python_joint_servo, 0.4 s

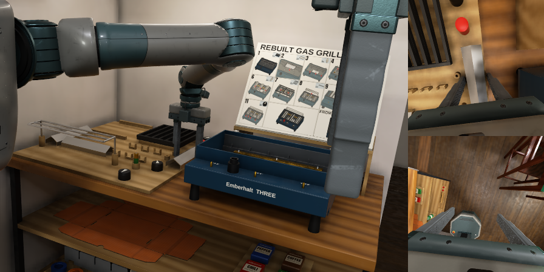R joints 116 19 -98 73 -66 98 -126, 668 -95 361, 0 0 -100, 0 -100 0, 128. L joints 98 32 108 100 87 67 -48, 241 758 30, 0 1 -100, 99 -12 0, 66. Torso joints 667. Base. Camera 644 -469 468, -26 92 -27, 95 29 8
right.servo_j([2.032, 0.330, -1.713, 1.277, -1.158, 1.707, -2.197])
right.gripper.move(0.128)
left.servo_j([1.712, 0.567, 1.881, 1.739, 1.524, 1.167, -0.832])
left.gripper.move(0.066)
torso.move(0.667)
base.move(0.000, 0.000, 0.000)

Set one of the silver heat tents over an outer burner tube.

right.servo_j([2.032, 0.330, -1.713, 1.276, -1.158, 1.708, -2.197])
left.servo_j([1.708, 0.567, 1.886, 1.736, 1.526, 1.165, -0.831])
left.gripper.move(0.044)
